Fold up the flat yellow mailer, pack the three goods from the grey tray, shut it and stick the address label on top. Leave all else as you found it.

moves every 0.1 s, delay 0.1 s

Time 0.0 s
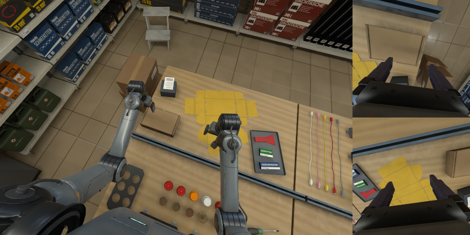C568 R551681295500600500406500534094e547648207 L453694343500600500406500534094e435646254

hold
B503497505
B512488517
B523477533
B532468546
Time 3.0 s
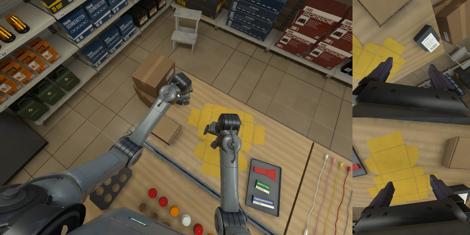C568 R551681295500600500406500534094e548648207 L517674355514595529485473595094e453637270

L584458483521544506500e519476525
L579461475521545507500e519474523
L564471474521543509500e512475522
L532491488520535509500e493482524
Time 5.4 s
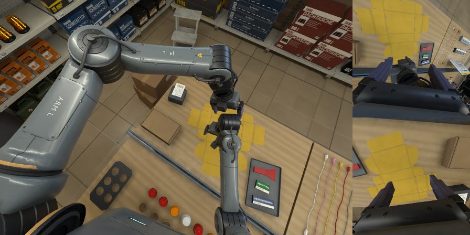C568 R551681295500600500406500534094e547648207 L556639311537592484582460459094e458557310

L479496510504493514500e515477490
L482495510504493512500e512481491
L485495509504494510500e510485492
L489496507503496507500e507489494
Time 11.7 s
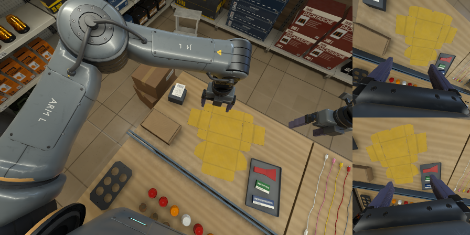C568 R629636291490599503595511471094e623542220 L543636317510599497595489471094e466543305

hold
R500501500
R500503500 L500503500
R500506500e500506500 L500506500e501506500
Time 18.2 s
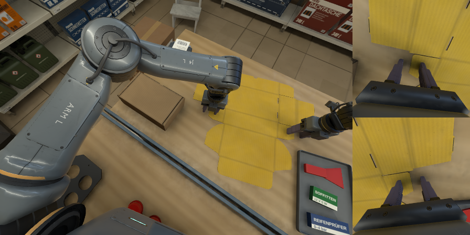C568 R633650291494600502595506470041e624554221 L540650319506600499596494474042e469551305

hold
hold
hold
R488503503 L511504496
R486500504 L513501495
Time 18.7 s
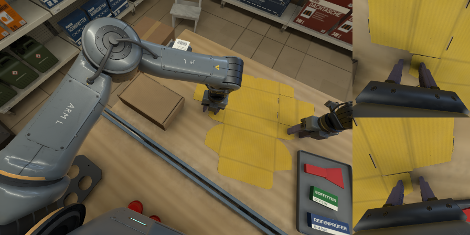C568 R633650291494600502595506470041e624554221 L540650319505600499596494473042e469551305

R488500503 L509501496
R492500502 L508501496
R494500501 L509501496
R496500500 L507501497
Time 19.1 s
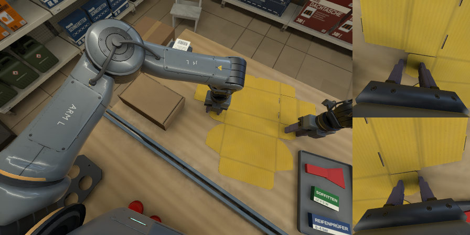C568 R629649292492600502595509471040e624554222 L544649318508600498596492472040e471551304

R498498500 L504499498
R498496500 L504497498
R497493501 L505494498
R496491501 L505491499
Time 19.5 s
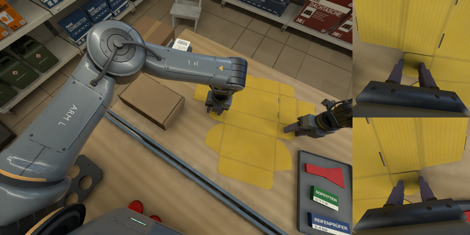C568 R628649292491600502595509471040e624553222 L545649317508600498596491472041e471551304

R494489502 L506488498
R492487503 L508485497
R490484504 L511483496
R487483504 L513482495
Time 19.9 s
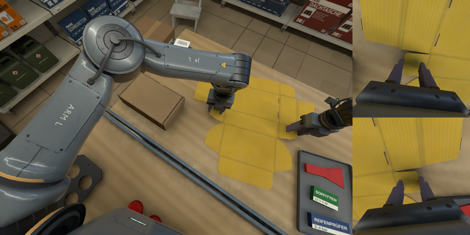C568 R627644292492600502595509471041e624551221 L546644317508600498596492472041e471549303

R484484505 L517483494
R481485506 L519485493
R478487507 L523487493
R476491507 L525491492
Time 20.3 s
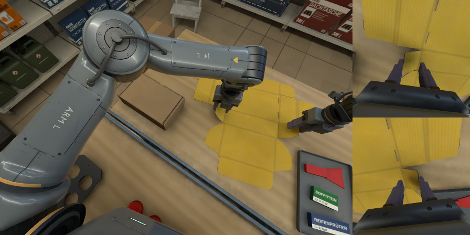C568 R622636294492600502595508471041e623548221 L550636316508600498596492472041e475545300

R475495507 L526496492
R474499507501499502500 L525501492
R474504507 L524506493
R475509507 L522511493500501498500
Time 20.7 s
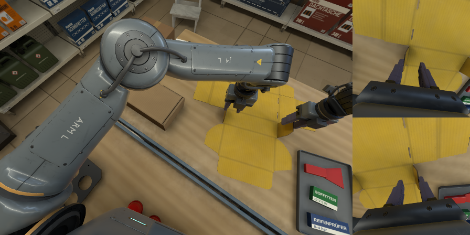C568 R613632297492600502595509471040e622546223 L560631312508600497596492472040e484544293

R476514506501499504500 L520515494499501496500
R478518506502500507500 L517518495498500494500
R483523504502500507500e502511501 L511522497498500493500
R488526502501500506500 L508523498498500494500
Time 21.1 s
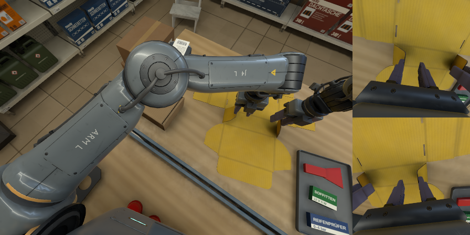C568 R603633300487599504595514472039e621548226 L570634309513599496595486472040e491549289

R491519502502500505500 L509517497499500495500
R497517501 L507517498
R500516500 L501517499
R500514500 L498514500
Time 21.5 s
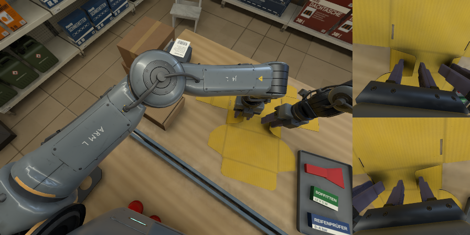C568 R599643301481598506594520472039e622553226 L574643309519598495594480472040e490555291

R501510500 L497510501
R501506499 L499506501
L499504501500500501500
hold
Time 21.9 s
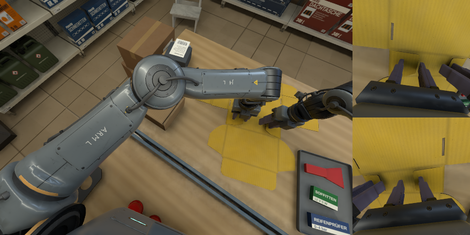C568 R600646301480598506594521472039e622554227 L573647309520598494594480472040e490558291

hold
R501482499 L499481501
R502459499499500499500 L498458501
R502447501499503498500 L497447502501500501500
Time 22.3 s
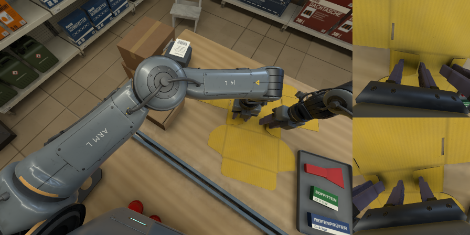C568 R600644300481598506594520472040e622553226 L573644309518598494594481472040e490556291

R502450501498510497510e495471496 L490452504501501502500
R496466501497524497500e492472500 L474470508501504503500
R489484503495537497500e492482505 L458489515501506503500e467479520
R484495505495544497500e491489510 L451502518500507502500
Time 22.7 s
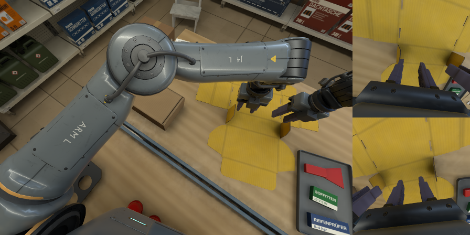C568 R600624301486599506588516454040e620541224 L567625311516599496594483469040e484543293

R484497506495545497500e490491512 L450507519500508502500
R486498504495545497500e490495514 L451510518500508502500
R485499504495545498500e488492515 L452509518500508502500
R483501505496545498500e486491516 L451509518501508502500
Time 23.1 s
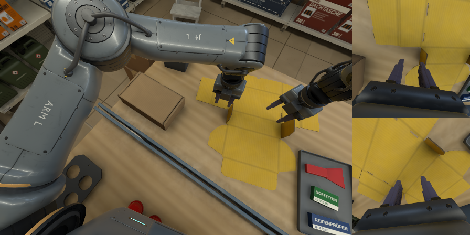C568 R593622303494600505540507409050e616538229 L546627319513599495590486459040e467538303

R482501505496545498500e484491517 L450509519501508502500
R480501505496545499500e485495517 L451509518500508502500
R479501506497545499500e484494517 L455508517500507501500
R476503507498545499500e485497516 L472505510500504501500
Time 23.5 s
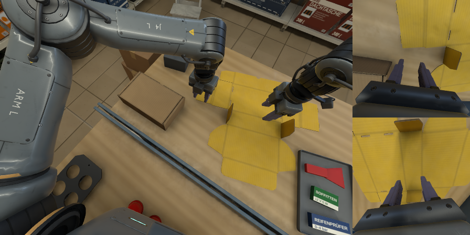C568 R585622305499600501474501403050e610534236 L524631327509599495585489448040e450537308

R473505508500545500500e485499516 L490502503
R473506508500545500500e486500515
R472505508500545500500e487505516 L502500500
R470505509500545500500e485503516
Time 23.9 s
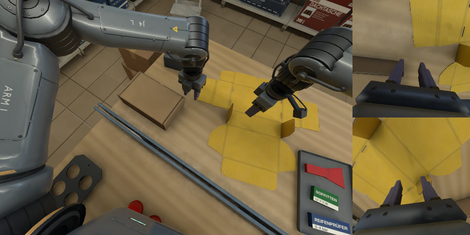C568 R574624308500600500419500441050e603533244 L517632329508599494583490445040e445536309

R471505509500545500500e483502516
R472505509500545500500e485507516
R473505508500542500500e487511515
R483503505500526500500e492507509
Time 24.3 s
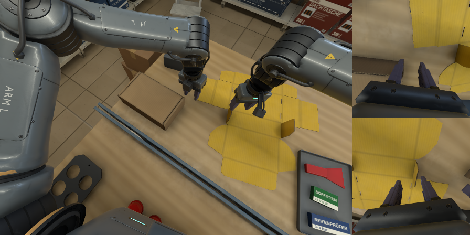C568 R561626312501600500400501505050e596536251 L517632330508599494583490445040e445536309

R495501501500509500500
hold
hold
R505521499501500501500
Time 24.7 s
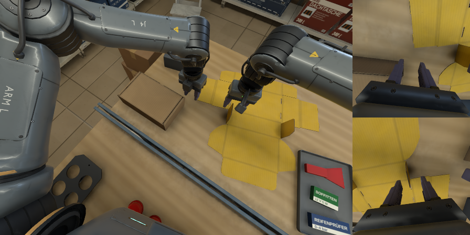C568 R557627313501600499404501529050e594537253 L517632330508599494583490445040e445536309

R510540497501500501486
R509540496
R504530499
R501526500e499511504
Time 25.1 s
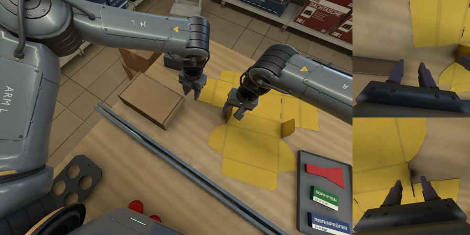C568 R560638312500600500404500529050e597545254 L517632330508599494583490445040e445536309

R500523500
R500513500
hold
hold
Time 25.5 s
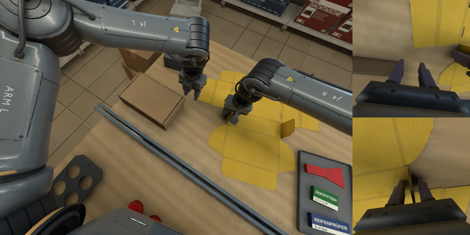C568 R560649312500600500404500528036e597549255 L517632330508599494583490445040e445536309

R500500500500500500464
R500500500
hold
hold
hold
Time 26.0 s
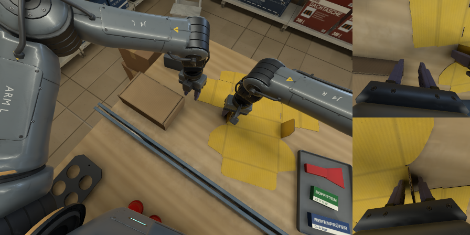C568 R560649312500600500404500528036e597549255 L517632330508599494583490445040e445536309

hold
hold
hold
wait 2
R494500504500499500500
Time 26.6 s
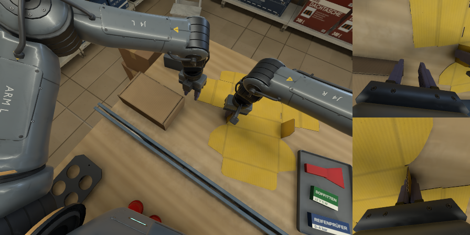C568 R560649312500600500404500529006e597549255 L517632330508599494583490445040e445536309

R488500509500497500500
R483500514500493500500
R481500517501489500500
R488500516501485500500
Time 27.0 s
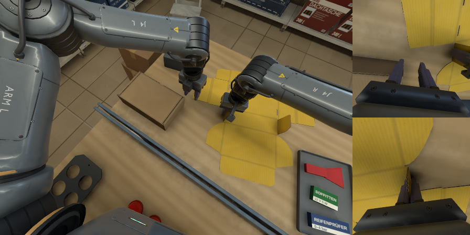C568 R556649316500600500403500524006e592550258 L517632330508599494583490445040e445536309

R497500515500482500500
R505500515500482500500
R510500516500482500500e488495505
R514500514500482500500
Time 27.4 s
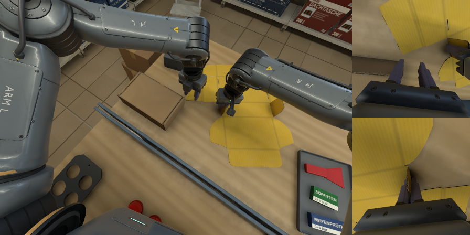C568 R553649322499600500400499502006e586550262 L517632330508599494583490445040e445536309

R516500509501481500500
R518500502501482500500
R522500497500482499500
R523500494500482500500e516502492
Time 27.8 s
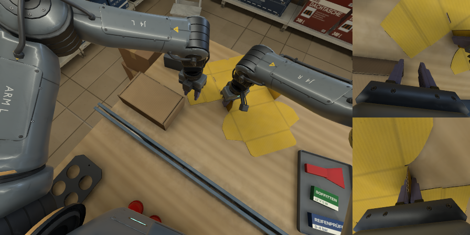C568 R560648327499600500404499470006e584547262 L517632330508599494583490445040e445536309

R524500492500482500500
R526500492500482500500e517500490
R526500492500481500500e516500490
R525501492500482500500e517502489
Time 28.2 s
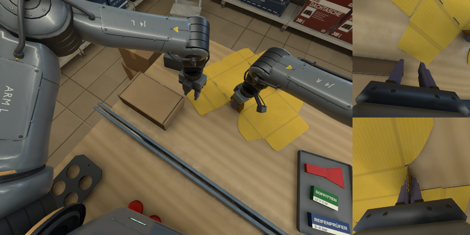C568 R571648324499600500417500445006e591547258 L517632330508599494583490445040e445536309

R525501491500482499500e518504488
R525501490500482500500
R525501489500482500500
R525501489501481500500e516501487
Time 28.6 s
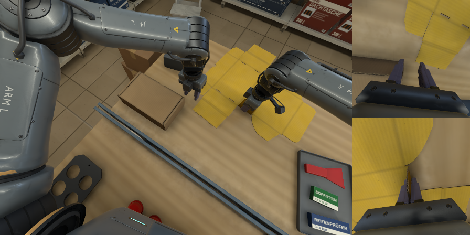C568 R582649320499600500435500424006e598548254 L517632330508599494583490445040e445536309

R524501490501481500500e516503487
R523501492500482500500e514507489
R523501494500482500500
R522501495500482500500
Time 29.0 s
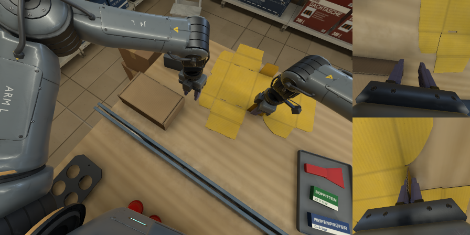C568 R593649316500600500460500408006e605549248 L517632330508599494583490445040e445536309

R522501497500482500500e508505493
R521501499500482500500e506506495
R520501501500482500500e503502497
R519501502500482500500e501504500
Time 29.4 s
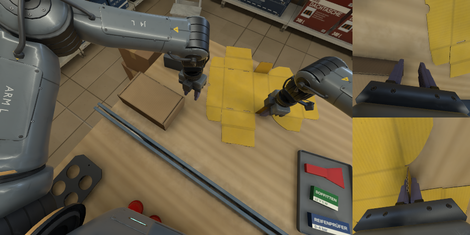C568 R602648314500600500487500401006e608550246 L517632330508599494583490445040e445536309

R518501504500482500500e500505501
R517501506500482500500e497504504
R515501507500481500500e495504506
R513501509500481500500e494508508
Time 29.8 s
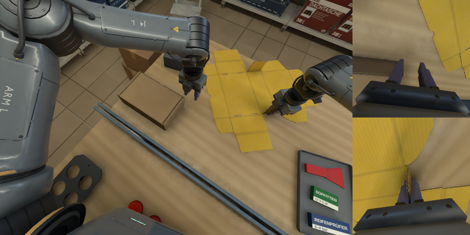C568 R611648316500600500515500401006e608551246 L517632330508599494583490445040e445536309

R512501510500482500500
R510501511500482500500e491507510
R509501512500481500500e490508511
R507501512500481500500
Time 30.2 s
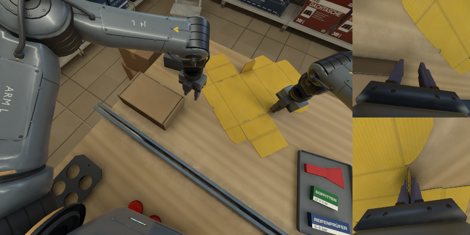C568 R616648320500600500542500409006e604554250 L517632330508599494583490445040e445536309

R504501513500482500500
R500501514501482500500e486509512
R496501514501482500500
R494501512500483500500
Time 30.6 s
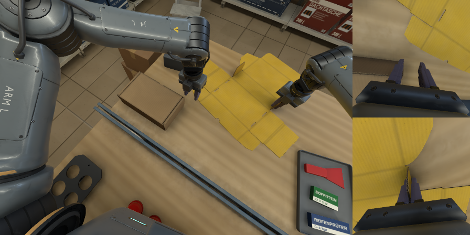C568 R618648325499600500563501422006e598557256 L517632330508599494583490445040e445537309

R493500512500485499500
R494500510500489499500e485507510
R496500506500493500500e490508508
R499501503500496500500
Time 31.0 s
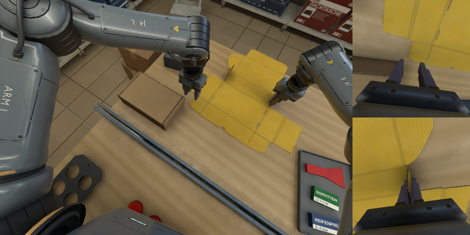C568 R616648330500600500581500441006e591560261 L517632330508599494583490445040e445536309

hold
hold
hold
R500500500500500500534
hold
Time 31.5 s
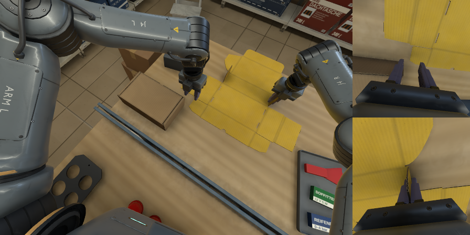C568 R616649331500600500583500444006e589561262 L517632330508599494583490445040e445536309

hold
hold
hold
R500500500
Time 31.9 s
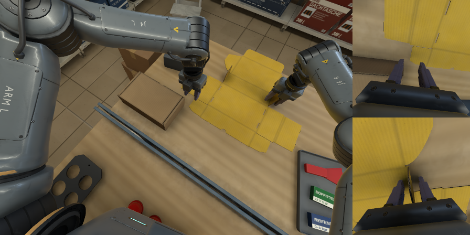C568 R615649331500600500583500444040e589561262 L517632330508599494583490445040e445536309

R500488500 L502501499
R501466500 L507504497500501500500
R501451497 L510506497
R498450489501501501500 L509507497
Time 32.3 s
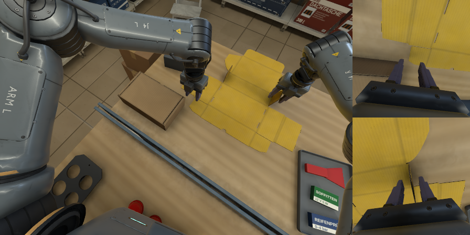C568 R616639331500600500583500444040e590557261 L519633329508599494582490444040e446537309

R493466476 L506508497
R489488464500500502500 L504508498
R485502456500500502500 L502508499
R482507453501500502500 L500507499500501499500
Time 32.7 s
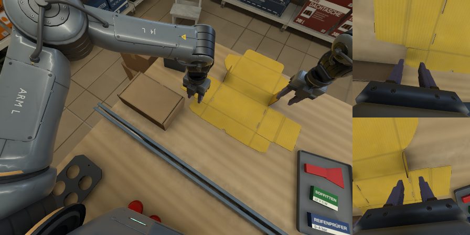C568 R612628319498600502582502443040e603544248 L522636328508599494582490444040e449539309

R480509451502499503500e537499450 L500507499
R480510449502499504500 L500507500500500500500
R481510448501500503500 L501506500
R481511449501500503500 L501506500
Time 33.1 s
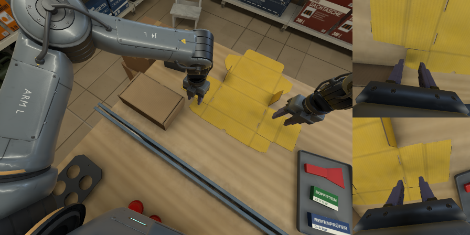C568 R604631298495600505582507444040e620544227 L522640328509599494582489444040e449541310

R482512453 L500506500
R485516461500500502500 L499507500
R489521472500500502500e507509480 L499507500
R495525486 L500506500
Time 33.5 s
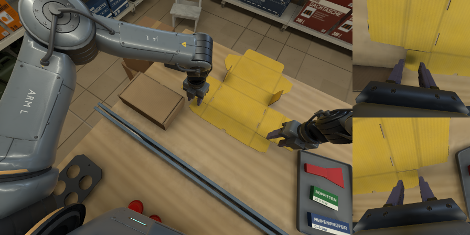C568 R597637279492599506582510444040e628549209 L522642328509599494582489444040e450543310

R498522497 L500505500
R500513500
R500504500
L501500500
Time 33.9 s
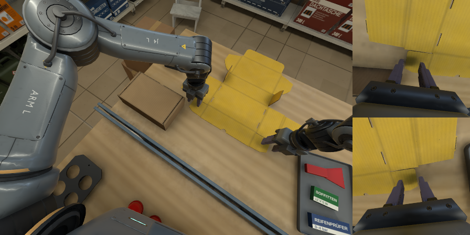C568 R596644277491599506582511444040e629552208 L522644328509599494582489444040e450544310

hold
R500500501 L500500501
R499500502 L497500501 B500500498
R497500504500499500500 L495500501500499500500 B500500495
